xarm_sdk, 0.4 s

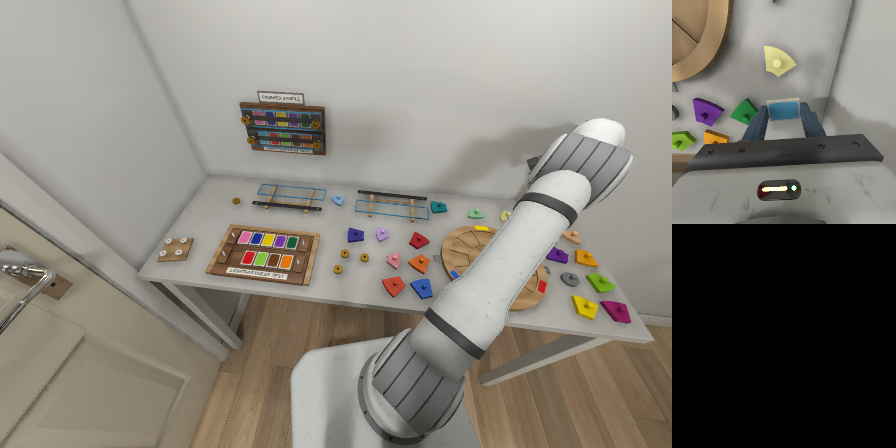R 471 -569 890, 1 -1 -100, 99 -15 1, 45. Base. Camera 1 137 1444, 65 -10 -75, -15 -99 0
arm.set_servo_cartesian([470.9, -569.0, 889.8, 179.4, 0.4, 81.2])
arm.set_gripper_position(350)
base.move(0.0, 0.0, 0.0)

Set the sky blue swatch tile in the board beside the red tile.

arm.set_servo_cartesian([468.4, -466.6, 914.4, 179.9, 0.5, 80.4])
arm.set_gripper_position(305)
